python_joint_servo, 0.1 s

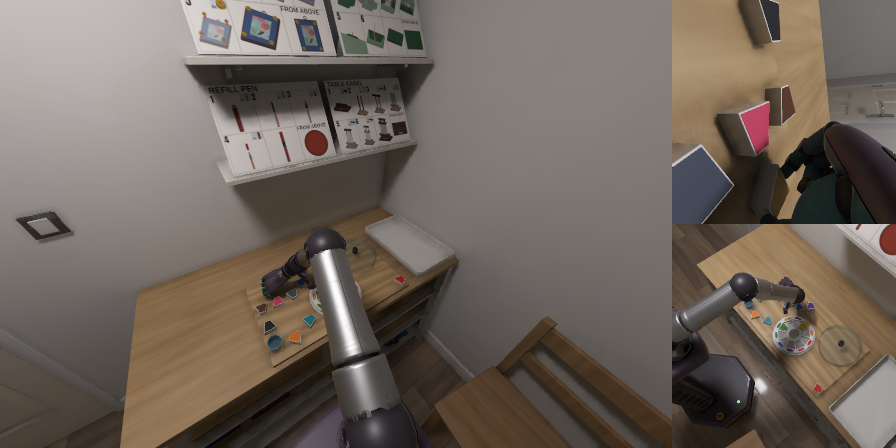R joints 14 70 5 66 -118 -55 3, 695 34 35, 58 20 -79, -32 95 0, 23, tips 15 19 124, 15 72 126, 6 43 74, -10 40 66, -21 39 60. Torso joints 729. Base. Camera 19 108 831, 69 -42 -59, -51 -86 0
arm.servo_j([0.241, 1.228, 0.080, 1.158, -2.059, -0.956, 0.047])
arm.gripper.move(0.023)
arm.move_thumb(0.015, 0.019, 0.124)
arm.move_index(0.015, 0.072, 0.126)
arm.move_middle(0.006, 0.043, 0.074)
arm.move_ring(-0.010, 0.040, 0.066)
arm.move_little(-0.021, 0.039, 0.060)
torso.move(0.729)
base.move(0.000, 0.000, 0.000)

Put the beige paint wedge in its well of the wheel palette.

arm.servo_j([0.241, 1.228, 0.081, 1.158, -2.058, -0.955, 0.047])
arm.gripper.move(0.006)
arm.move_thumb(0.016, 0.030, 0.122)
arm.move_index(0.016, 0.059, 0.123)
arm.move_middle(0.006, 0.043, 0.072)
arm.move_ring(-0.010, 0.040, 0.064)
arm.move_little(-0.021, 0.039, 0.058)
